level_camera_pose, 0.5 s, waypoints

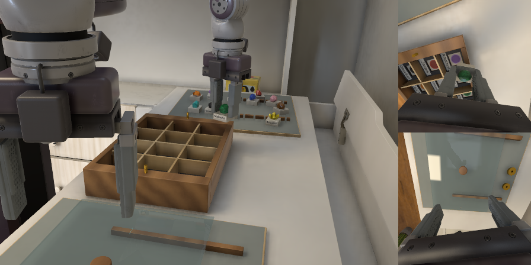R -116 189 299, 0 100 0, 100 0 6, 94. L 63 252 784, 1 100 1, 79 0 -61, 35. Base. Camera 361, 1 37 93, 100 -2 0
R471547325500600500600500506094 L516563446501600501579500439035 B500500500

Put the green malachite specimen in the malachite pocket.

L507563426501600499515499401025
